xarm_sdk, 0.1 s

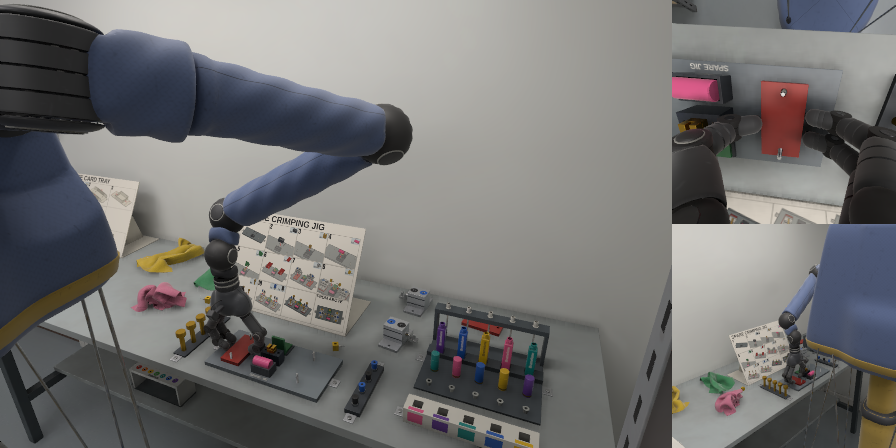R 448 -153 825, 0 -8 -100, 0 100 -8, 51, tips 0 -39 166, 15 35 162, -15 35 162. Base. Camera -276 -783 1543, 83 40 -38, 42 -91 -3
arm.set_servo_cartesian([448.4, -153.3, 825.4, -175.5, 0.0, -179.9])
arm.set_gripper_position(286)
arm.move_thumb(0.0, -39.0, 165.5)
arm.move_index(15.2, 34.7, 161.6)
arm.move_middle(-15.2, 34.7, 161.5)
base.move(0.0, 0.0, 0.0)

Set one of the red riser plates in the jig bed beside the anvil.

arm.set_servo_cartesian([448.4, -153.8, 824.9, -175.6, 0.0, -180.0])
arm.set_gripper_position(344)
arm.move_thumb(0.0, -44.5, 168.5)
arm.move_index(15.2, 39.7, 167.3)
arm.move_middle(-15.2, 39.2, 167.2)
